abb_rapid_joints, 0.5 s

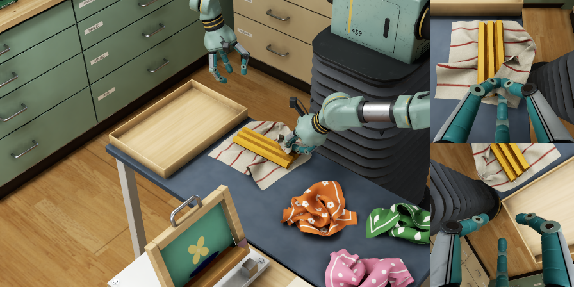R joints 100 67 -92 116 -98 98 -99, 402 -270 140, -6 34 -94, 46 -83 -33, 54, tips 0 -35 146, 30 18 147, -30 17 147. L joints 97 32 -112 110 -87 40 -93, 456 -5 50, 0 -61 -79, -87 -39 31, 0, tips 0 4 146, 4 -5 148, -9 -4 145. Torso joints 301. Base. Camera 1609 852 1324, -53 -53 -66, -68 74 -5
T_ROB_R: MoveAbsJ [100.4,66.8,-91.8,116.3,-97.9,98.5,-98.7], vmax, fine, tool0;
T_ROB_R: g_MoveTo 54.1;
T_ROB_R: Set_thumb [0.0,-35.1,146.4];
T_ROB_R: Set_index [30.5,17.5,146.5];
T_ROB_R: Set_middle [-30.2,17.4,146.7];
T_ROB_L: MoveAbsJ [96.6,32.4,-112.1,109.9,-86.9,39.9,-93.1], vmax, fine, tool0;
T_ROB_L: g_MoveTo 0.0;
T_ROB_L: Set_thumb [0.0,4.0,146.4];
T_ROB_L: Set_index [3.9,-4.8,148.1];
T_ROB_L: Set_middle [-8.6,-4.1,145.4];
Set_torso [301.0];
Set_base [0.0,0.0,0.0];

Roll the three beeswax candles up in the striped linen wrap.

T_ROB_R: MoveAbsJ [100.4,66.8,-91.8,116.3,-97.8,98.5,-98.8], vmax, fine, tool0;
T_ROB_R: g_MoveTo 54.2;
T_ROB_R: Set_thumb [0.0,-35.2,146.4];
T_ROB_R: Set_index [30.6,17.5,146.5];
T_ROB_R: Set_middle [-30.7,17.2,146.6];
T_ROB_L: MoveAbsJ [96.7,32.3,-112.2,109.8,-86.8,40.1,-93.1], vmax, fine, tool0;
T_ROB_L: g_MoveTo 48.6;
T_ROB_L: Set_thumb [0.0,-26.8,122.1];
T_ROB_L: Set_index [-33.8,19.7,106.3];
T_ROB_L: Set_middle [27.1,15.5,111.3];
